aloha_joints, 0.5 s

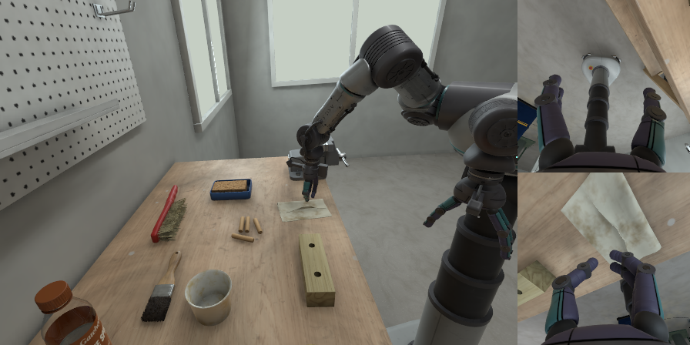R joints 126 -1 -43 116 -112 36 -107, 267 -348 944, 4 -4 -100, -95 -31 -3, 12, tips 0 -12 96, 8 12 96, -8 11 96. L joints 118 7 65 90 120 72 -18, 326 -6 1035, 0 0 -100, 0 -100 0, 83, tips 0 50 96, 8 -49 97, -8 -49 97. Torso joints 377. Camera 764 32 1321, -59 -68 -43, -73 68 -7
[2.066, 0.123, 1.141, 1.568, 2.091, 1.254, -0.320, 1.00, 0.000, 0.050, 0.096, 0.008, -0.049, 0.097, -0.008, -0.049, 0.097, 2.191, -0.017, -0.743, 2.018, -1.951, 0.625, -1.871, 0.14, 0.000, -0.012, 0.096, 0.008, 0.012, 0.096, -0.008, 0.011, 0.096, 0.377]

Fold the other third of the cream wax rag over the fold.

[2.066, 0.124, 1.142, 1.568, 2.091, 1.254, -0.320, 1.00, 0.000, 0.050, 0.096, 0.008, -0.049, 0.097, -0.008, -0.049, 0.097, 2.071, -0.129, -0.875, 1.973, -1.862, 0.827, -0.874, 0.15, 0.000, -0.013, 0.096, 0.008, 0.012, 0.096, -0.008, 0.012, 0.096, 0.377]
